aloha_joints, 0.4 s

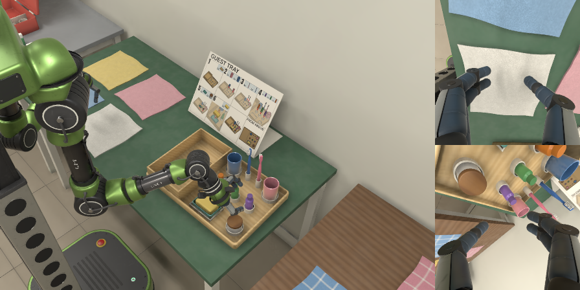R joints 36 -7 119 -20 -83 -73, 453 -483 170, 67 -9 -73, 54 74 41, 65, tips 0 -42 146, 12 41 147, -12 41 147. L joints 33 -15 119 22 -70 146, 385 372 98, 0 0 -100, 100 1 0, 56, tips 0 37 145, 12 -36 147, -12 -36 147. Torso joints 687. Base. Camera -197 -1043 1312, 49 49 -72, 72 -70 0
[0.573, -0.270, 2.079, 0.377, -1.215, 2.553, 0.44, 0.000, 0.037, 0.145, 0.012, -0.036, 0.147, -0.012, -0.036, 0.147, 0.631, -0.127, 2.075, -0.348, -1.449, -1.267, 0.52, 0.000, -0.042, 0.146, 0.012, 0.041, 0.147, -0.012, 0.041, 0.147, 0.687, 0.000, 0.000, 0.000]

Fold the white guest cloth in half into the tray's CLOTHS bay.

[0.573, -0.270, 2.079, 0.377, -1.215, 2.553, 0.44, 0.000, 0.037, 0.145, 0.012, -0.036, 0.147, -0.012, -0.036, 0.147, 0.485, -0.145, 2.099, -0.400, -1.462, -1.486, 0.52, 0.000, -0.042, 0.146, 0.012, 0.042, 0.147, -0.012, 0.041, 0.147, 0.687, 0.000, 0.000, 0.000]
